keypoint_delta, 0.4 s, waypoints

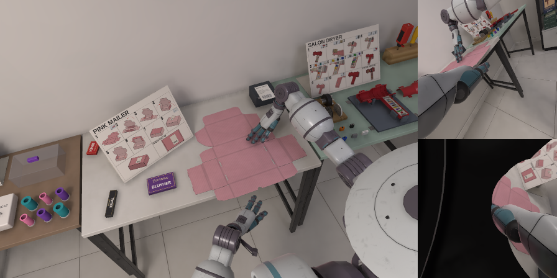R 207 1140 961, 29 96 7, -94 29 -19, 33, tips 72 128 92, 37 173 125, 7 190 125. L 34 1201 498, 6 99 11, -41 13 -90, 34, tips 73 -128 92, 37 -174 124, 6 -190 126. Base. Camera 2029, -8 77 64, 99 11 0

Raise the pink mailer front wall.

R497508498496499499525494503t500500500i500504494m505491509 L486516535501500504497501496t500500500i500497495m500501500 B500500500
